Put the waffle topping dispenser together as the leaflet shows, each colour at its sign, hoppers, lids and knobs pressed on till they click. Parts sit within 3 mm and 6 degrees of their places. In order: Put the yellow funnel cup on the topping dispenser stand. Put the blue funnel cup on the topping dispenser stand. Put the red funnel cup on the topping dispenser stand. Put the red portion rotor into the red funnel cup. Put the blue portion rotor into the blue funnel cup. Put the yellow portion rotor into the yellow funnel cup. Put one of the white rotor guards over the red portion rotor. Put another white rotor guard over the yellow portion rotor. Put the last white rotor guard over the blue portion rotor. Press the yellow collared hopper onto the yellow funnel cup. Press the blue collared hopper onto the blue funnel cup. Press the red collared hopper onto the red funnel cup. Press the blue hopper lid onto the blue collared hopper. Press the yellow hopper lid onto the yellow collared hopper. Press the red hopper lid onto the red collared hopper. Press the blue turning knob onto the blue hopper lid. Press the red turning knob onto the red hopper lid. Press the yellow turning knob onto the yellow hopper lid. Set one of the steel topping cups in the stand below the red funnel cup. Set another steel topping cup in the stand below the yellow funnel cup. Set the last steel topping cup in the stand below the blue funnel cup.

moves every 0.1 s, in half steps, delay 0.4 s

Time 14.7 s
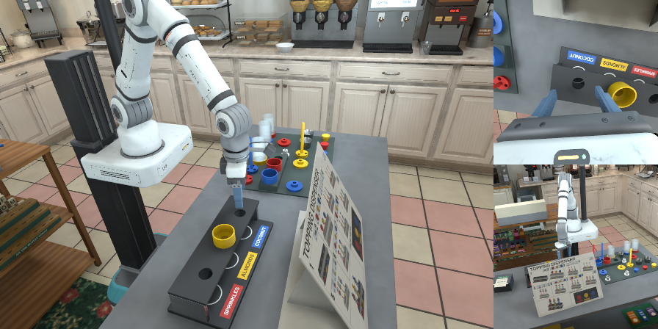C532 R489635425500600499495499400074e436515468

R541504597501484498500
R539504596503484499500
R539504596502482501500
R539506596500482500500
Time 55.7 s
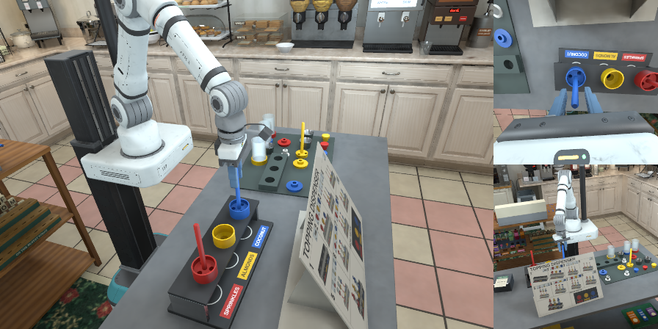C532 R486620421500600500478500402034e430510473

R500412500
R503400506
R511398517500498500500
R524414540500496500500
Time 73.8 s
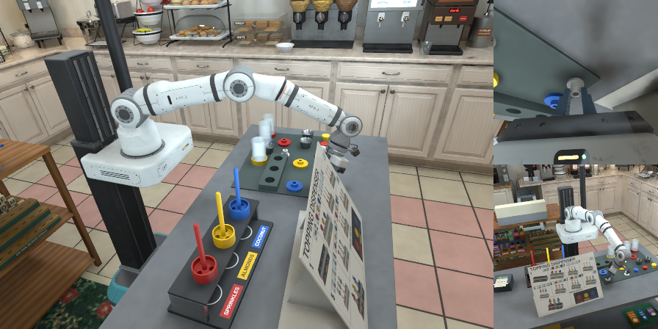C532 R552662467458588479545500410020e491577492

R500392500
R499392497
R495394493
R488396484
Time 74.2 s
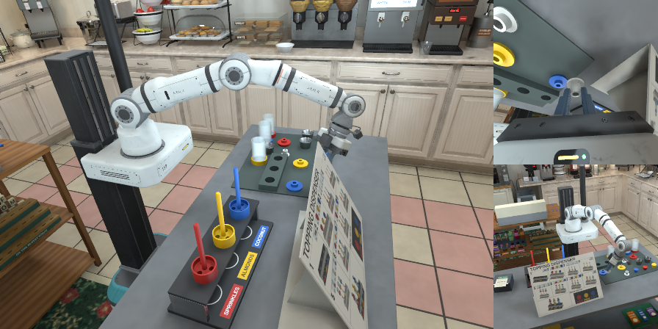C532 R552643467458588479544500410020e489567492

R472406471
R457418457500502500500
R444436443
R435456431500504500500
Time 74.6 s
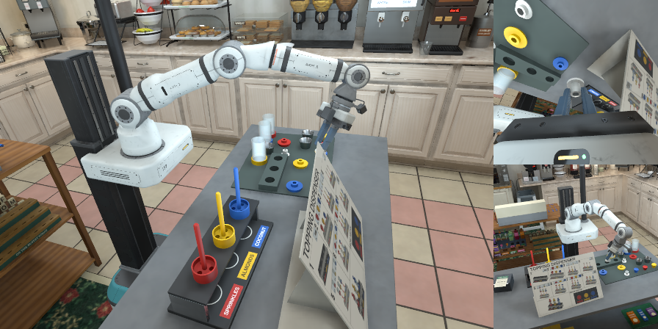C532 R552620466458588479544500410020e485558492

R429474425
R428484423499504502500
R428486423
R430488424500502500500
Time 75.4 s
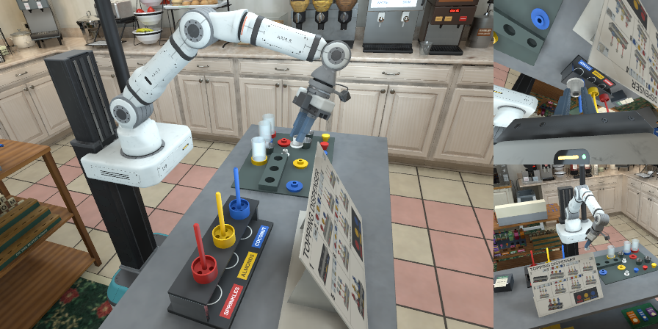C532 R527601440457588481541500409020e467533482

R427488425
R428488423500504500500
R428486423
R428488423500502500500
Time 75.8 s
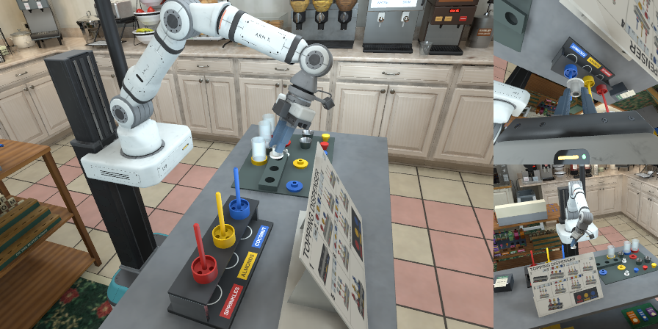C532 R511598423457588482539500408020e457526475

R427488425497502501500
R427488425497504501500
R428488423500504500500
R429488421
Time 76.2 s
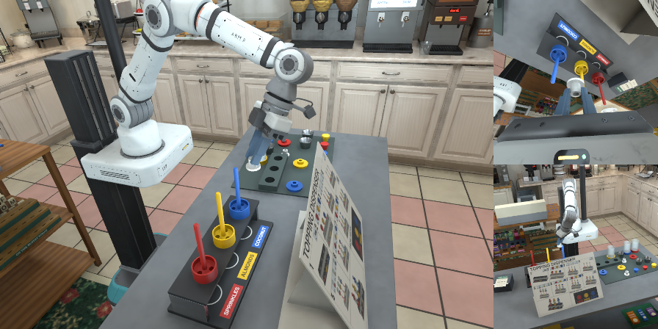C532 R495596407457589484536501407020e448522469

R428488423500502500500
R427488425497504501500
R427492425499504502500
R430494424500504500500
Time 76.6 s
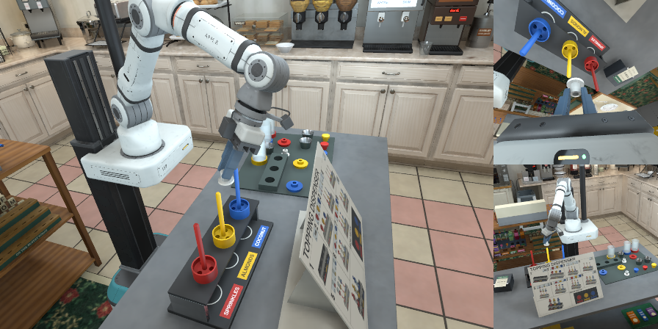C532 R480593390456589485534501406020e441521462

R443508437
R464528462
R483536484
R496530495
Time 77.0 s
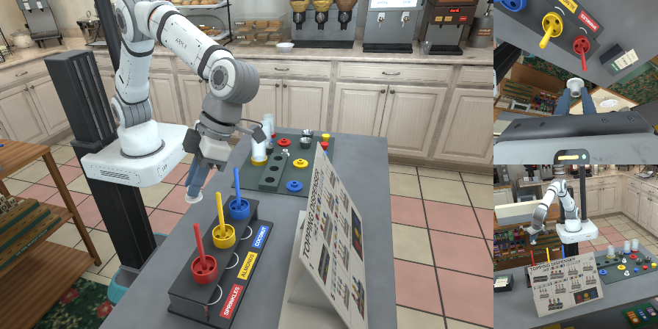C532 R464591374455588486532501405020e435522455

R500516500
hold
hold
R500500500
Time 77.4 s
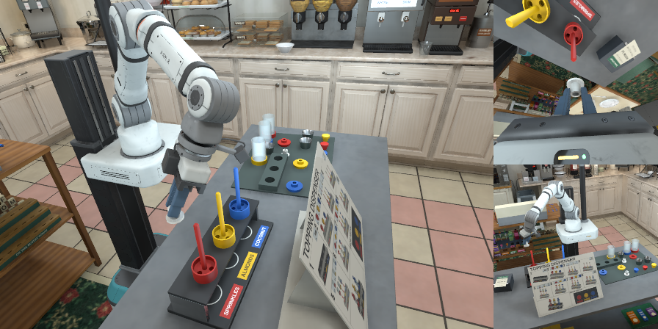C532 R457597366455588486531500405020e432524449

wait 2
R518504505
R536510510
R543520514
R535524512
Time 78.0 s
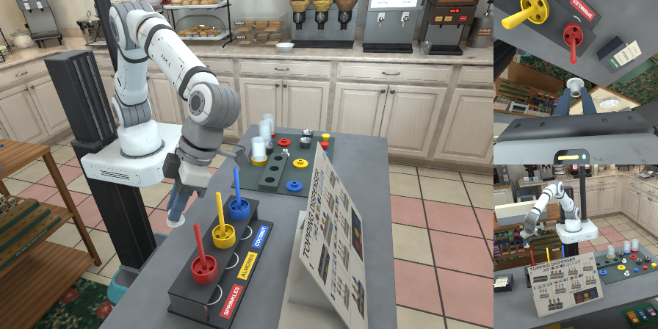C532 R457598366455588486531500405020e433525449

R521522507
R508518502
R500516500
R497512501
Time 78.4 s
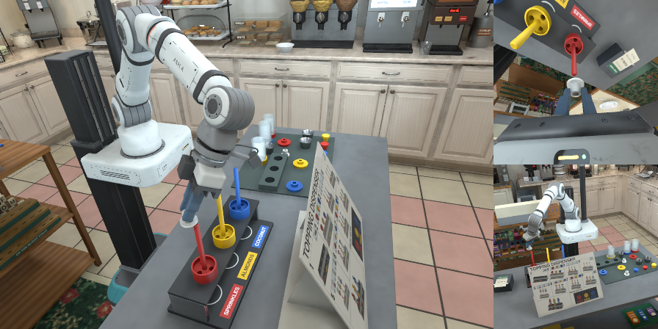C532 R464601368455588486531500405020e436527449

hold
R500502500
hold
hold
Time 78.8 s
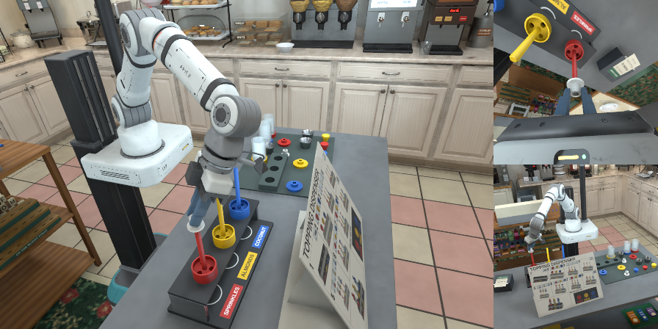C532 R466605369455588486531500405020e438529448

hold
R499522502
R499548502
R500566500
R500572500
R500574500
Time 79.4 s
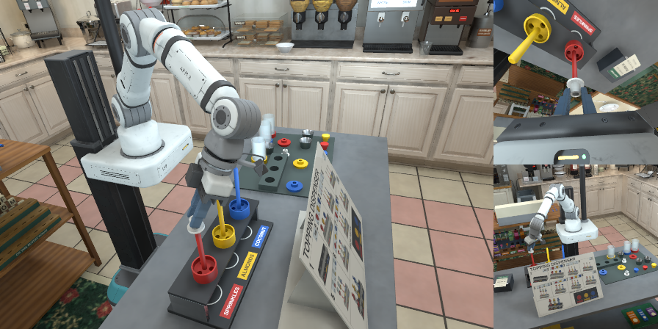C532 R466606369456588486531500405020e438529448

R499574502
R499572502
R499568502
R500552500
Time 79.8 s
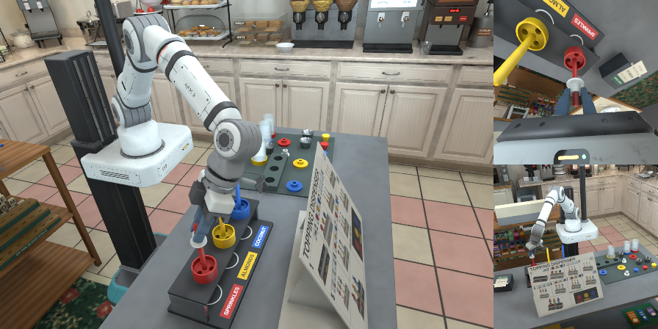C532 R466618369455588486531500405020e440532446

R500536500
R500518500
hold
hold
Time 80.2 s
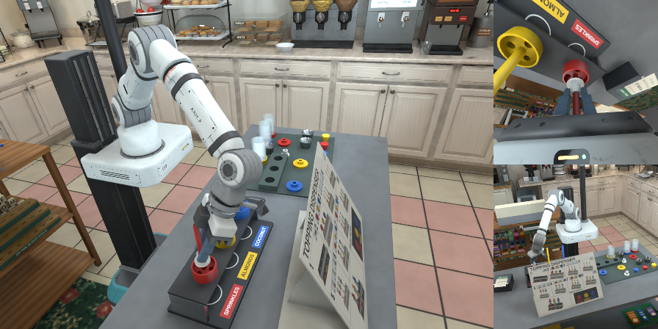C532 R466634369455588486531500405020e443538442

R500504500500502500517
hold
R500504500500500500500
hold
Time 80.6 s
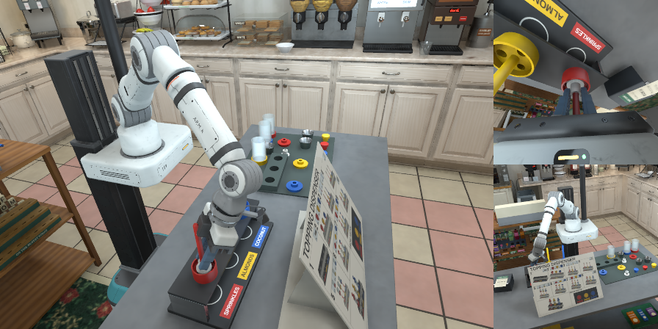C532 R466638369456588485531500405020e444540441

R497498501
hold
R500486500
R500462500
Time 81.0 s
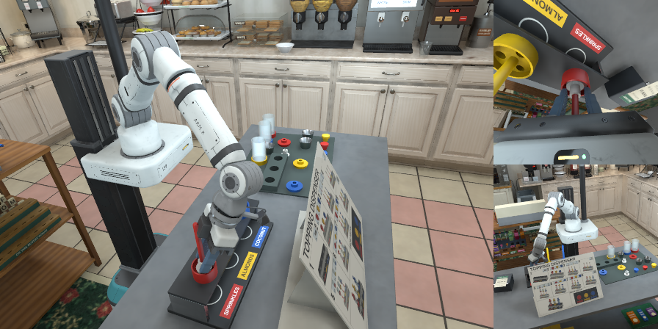C532 R466639369455588486531500405036e444540441

R500434500
R501408498
R501394498
R500390500
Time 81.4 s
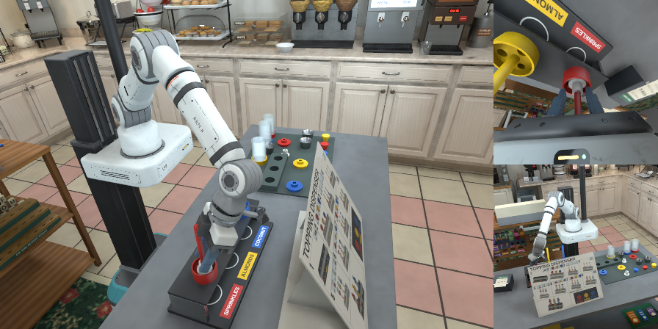C532 R466637369455588486531500405037e443540441

R501390503
R504392509500498500500
R513406530500496500500
R524432561500492500500
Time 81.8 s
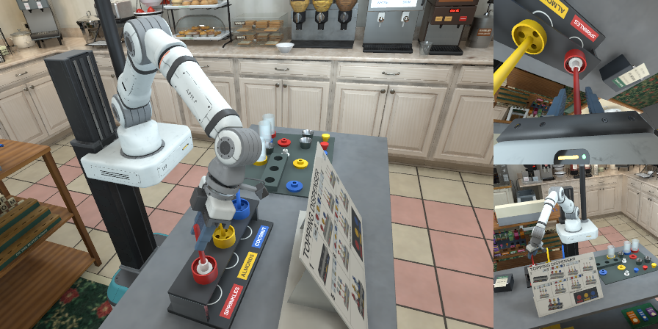C532 R466617369456588485531500405037e440533445

R533466586502488501500
R538498595502488501500
R538520598500488500500
R538528598500488500500
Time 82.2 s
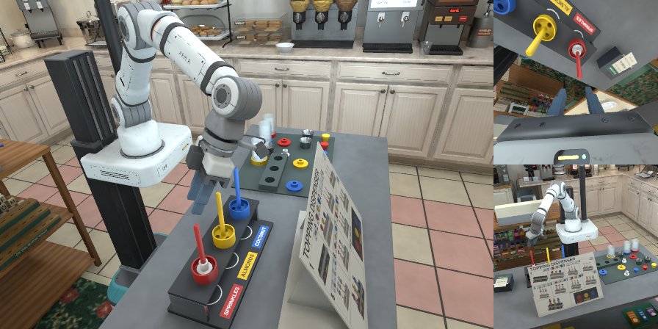C532 R468596373456589485533500405037e437525451

R539528600500488500500
R540528599500488500500
R538528598502488501500
R538526598502488501500
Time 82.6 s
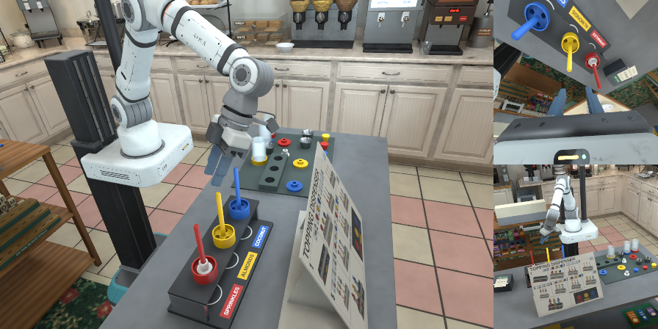C532 R476597394458588480542500409037e437517464

R538528598501488498500
R538528598501488498500
R538528598502488501500
R540528599502486501500
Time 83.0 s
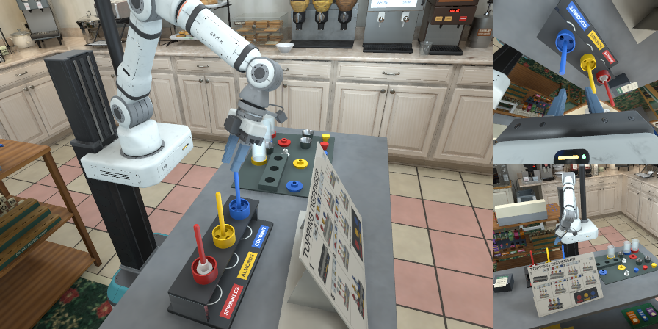C532 R484603415459588477550500413037e438513475

R540528599500486500500
R537526600501488498500
R538528598501488498500
R539528596500488500500
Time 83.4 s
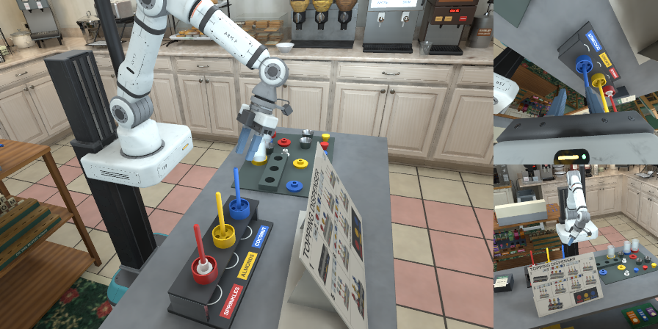C532 R493609436461588473558500418037e441512484

R538528598502488501500
R538528598502488501500
R538528598501488498500
R540528599501486498500
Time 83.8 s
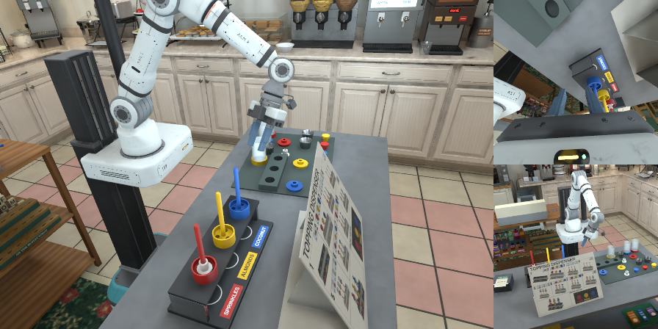C532 R501615457465588469566500425037e446513492

R538528598500486500500
R541528597500488500500
R541528597502488501500
R538528598503488499500
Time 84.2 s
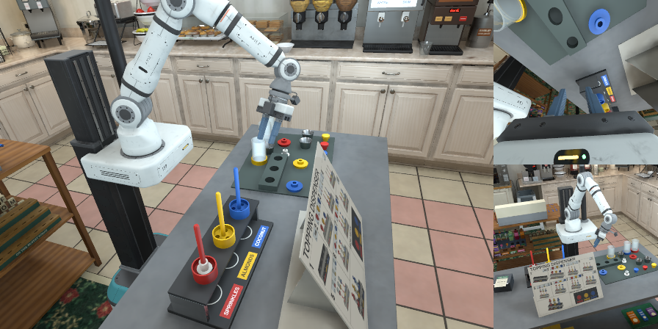C532 R510621478468588466572500431037e452516501

R538528598501486498500
R538528598501486498500
R538538593500488500500
R535552587500490500500
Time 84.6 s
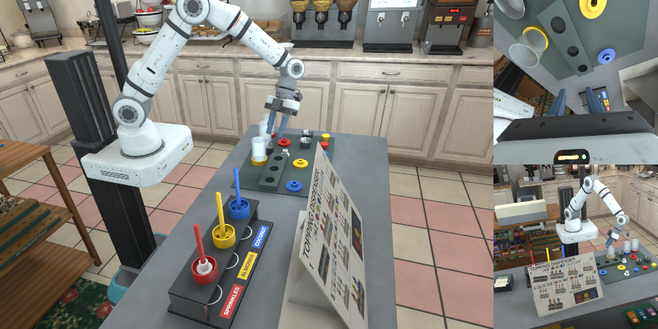C532 R519627499471588463579500438037e459521512

R529568572500490500500
R521582554503492499500
R513582532
R506566514
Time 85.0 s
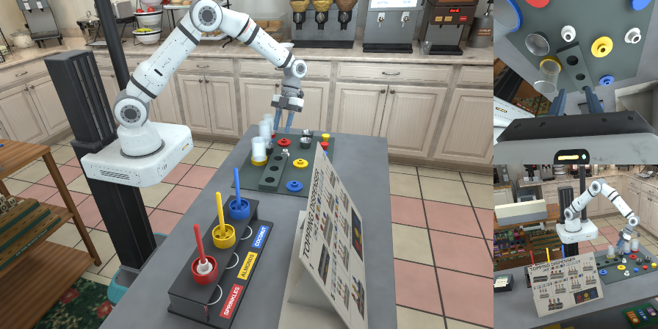C532 R527634520475588460584500446037e466529523

R503542504
R500518500
hold
hold
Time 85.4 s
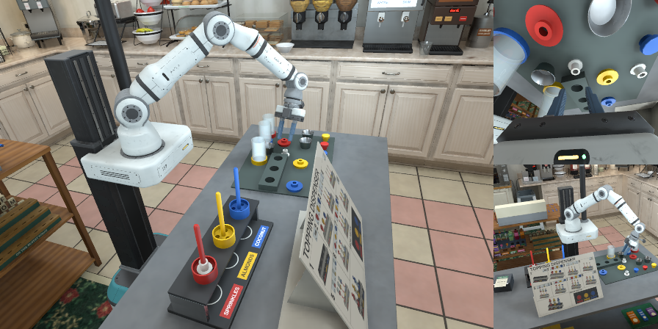C532 R531651530476588460586500450037e474542531

R500498500
hold
hold
R502518501
R504536500
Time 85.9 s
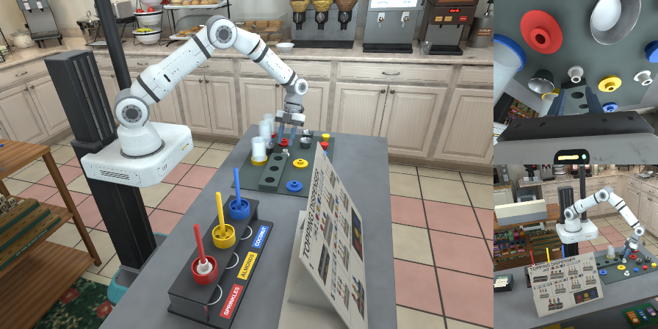C532 R531654530477589460586500450037e476545532

R503542499
R501534498
R498520499
hold
hold
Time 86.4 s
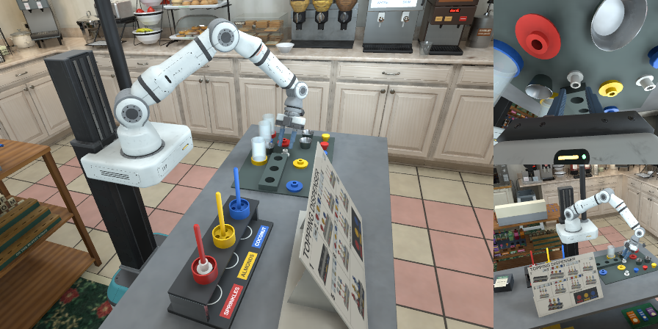C532 R532659530477589460587500450037e477547532

hold
hold
R500500500500500500478
hold
hold
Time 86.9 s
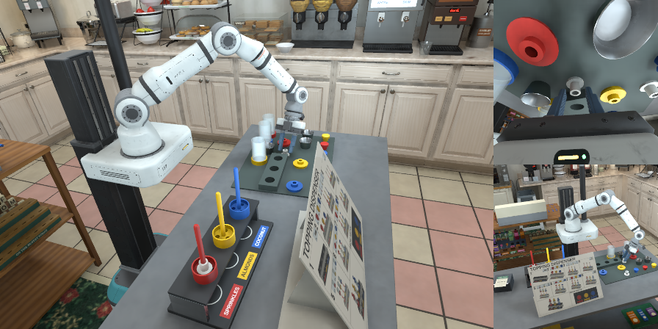C532 R532663530477589460587500450037e479550532

hold
hold
hold
R500486500500500500494
R500464500
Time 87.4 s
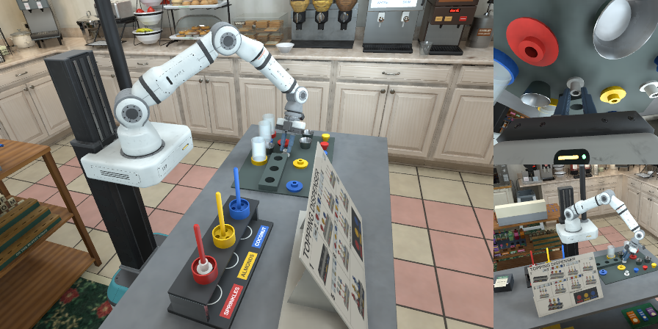C532 R532663530477589460587500450020e479550533

R497436494
R491414484500502500500
R484406466499506502500
R476412447499508502500
R468428428500510500500
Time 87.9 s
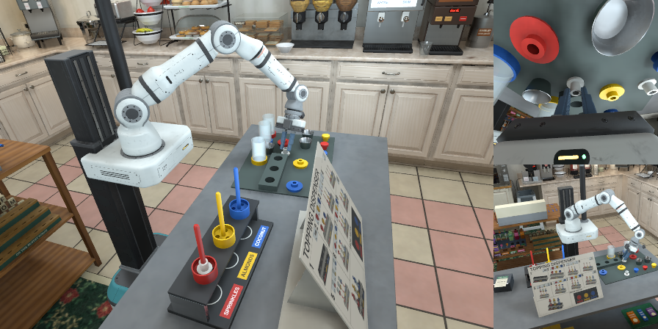C532 R532660530477589460587500450020e478548532

R460444417500514500500
R457456411499514502500
R458460409497514501500
R456462408497514501500
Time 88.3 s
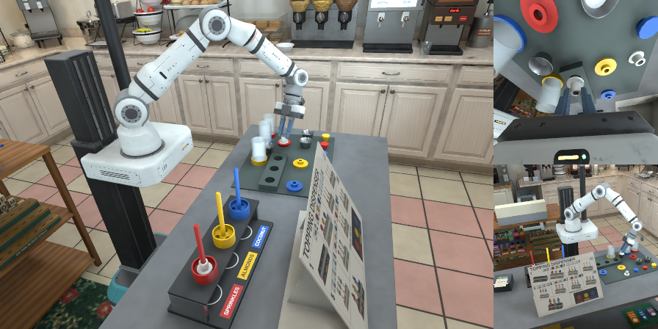C532 R529641523475589461585500447020e471536527

R456460408500514500500
R458460409500514500500
R458460409500516500500
R456462408499516502500
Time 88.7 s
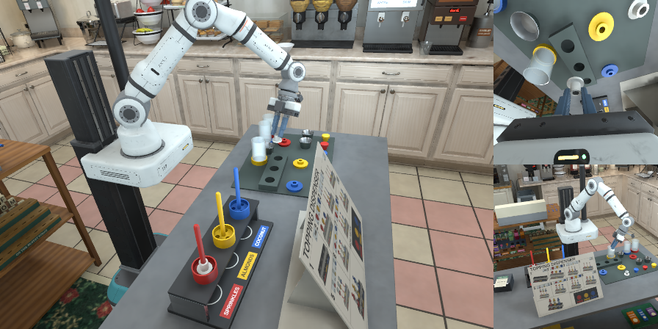C532 R520631505471589463579500439020e462525516

R456462408499514502500
R458462409499514502500
R458460409498514499500
R458460409498514499500
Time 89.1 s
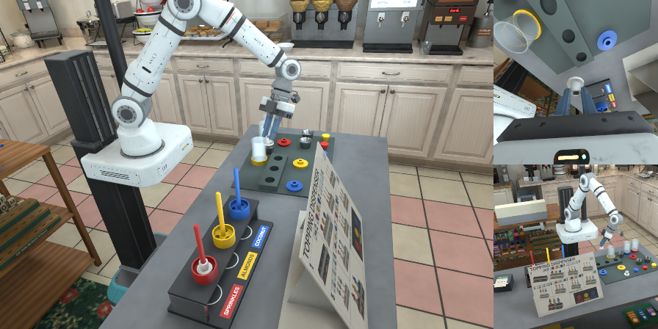C532 R511623485468589467572500430020e454517505

R458460409500514500500
R458462409499514502500
R458462409499514502500
R458462409500514500500
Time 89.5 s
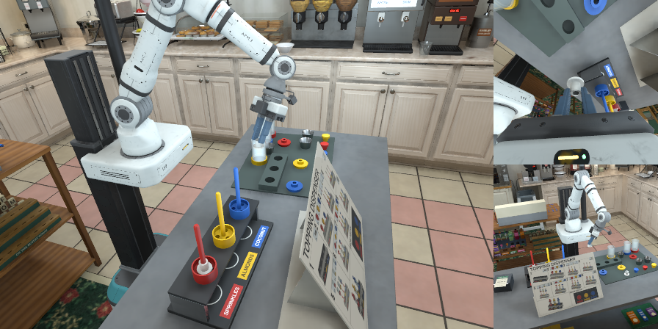C532 R501615465464589471564500423020e446512497

R459460408500514500500
R457460407497514501500
R458462409497514501500
R458462409500514500500
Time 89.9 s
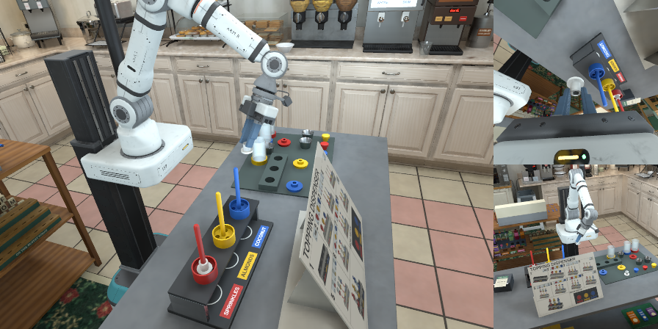C532 R492606446461588475555500417020e439510489

R458462409500514500500
R459462408499514502500
R458462409499514502500
R460474410498514499500
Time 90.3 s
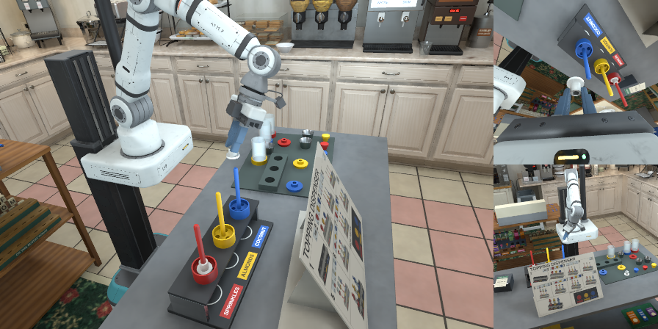C532 R483598426458588479546500411020e434509482

R459496412498514499500
R467522430499512502500
R482544461
R495546488
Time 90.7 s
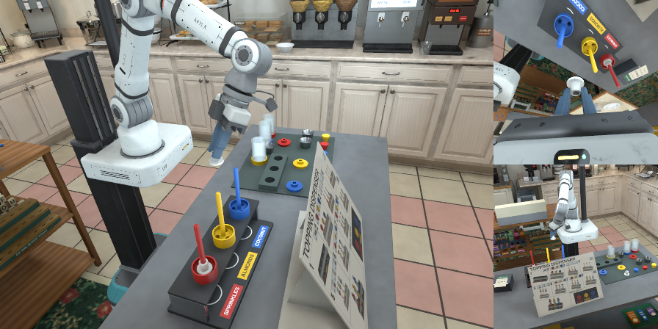C532 R474590406456588484536501407020e432511473

R498532499
R499518502
R500508500
hold
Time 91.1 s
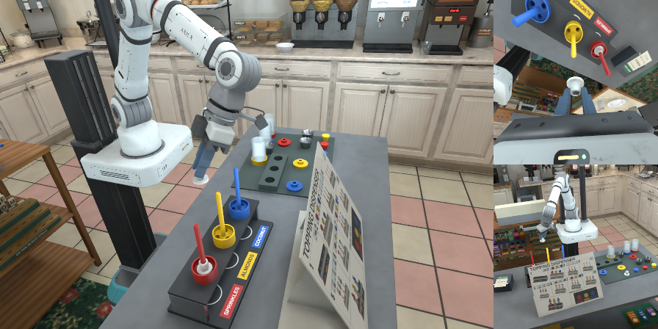C532 R467593392455588487528501404020e433515464

hold
hold
hold
R517504507
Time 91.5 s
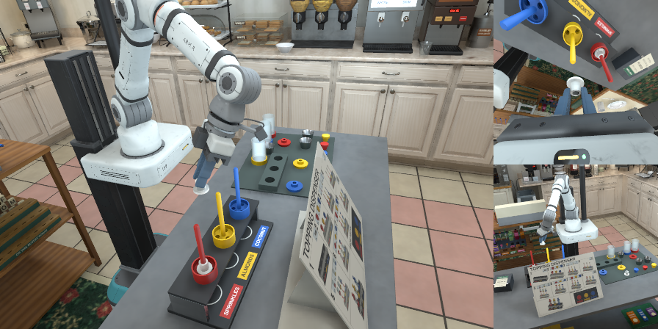C532 R467598392455588487528500404020e434516463

R535508512
R542516511
R536522508
R520522506
R507518504
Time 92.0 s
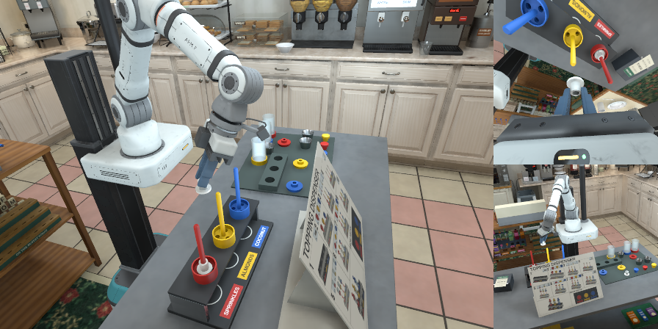C532 R469599393455588487528500404020e435516463

R500514500
R500512500
hold
hold
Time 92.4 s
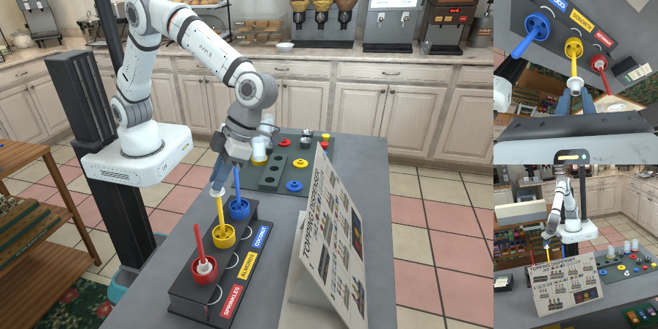C532 R476603394455588487528500404020e439519462

hold
R498500499
hold
hold
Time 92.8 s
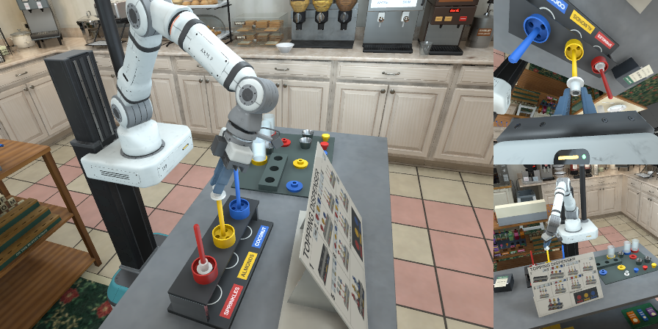C532 R476605394455588487529500404020e440520462

hold
R498500499
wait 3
R500522500
R499548502
R500566500
R500572500
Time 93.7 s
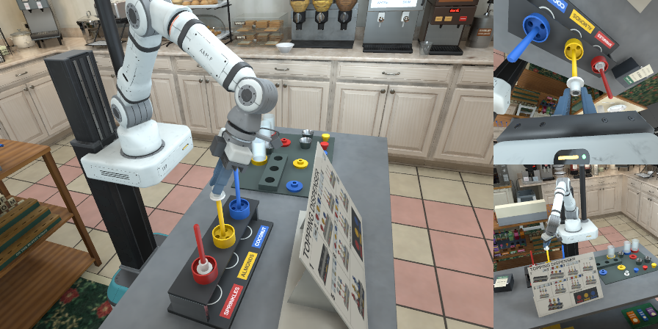C532 R475605394455588487528500404020e440520462

R499574502
R499574502
R499572502
R500566500
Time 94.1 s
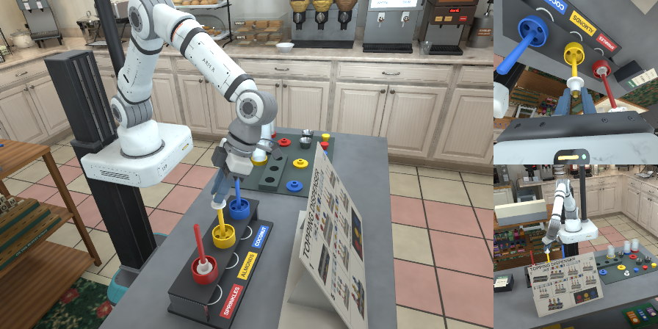C532 R475614394455588487529500404020e442522460

R500552500
R500538500
R499520502
hold
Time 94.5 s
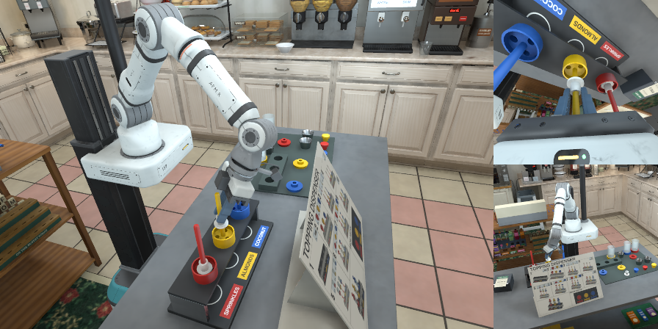C532 R475630394455588487529500404020e446528456

hold
R500502500500502500517
hold
hold
